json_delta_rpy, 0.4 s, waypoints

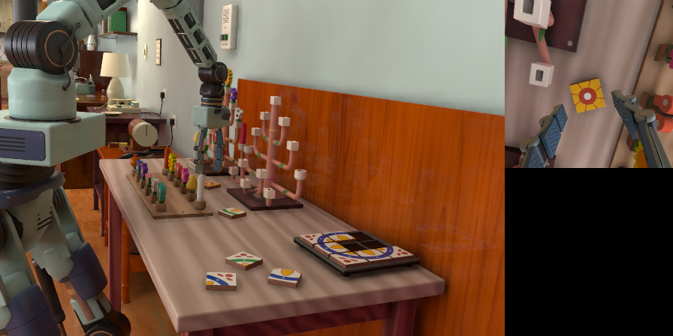R 301 476 67, 0 -1 -100, -56 -83 0, 70. Camera 569 -1005 379, -9 98 -20, 99 10 6

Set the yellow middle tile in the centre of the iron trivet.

{"arm": {"position": {"x": -3.3, "y": 4.3, "z": -38.8}, "rotation": {"roll": 0.1, "pitch": 0.2, "yaw": -0.6}, "grip": 0.50}}
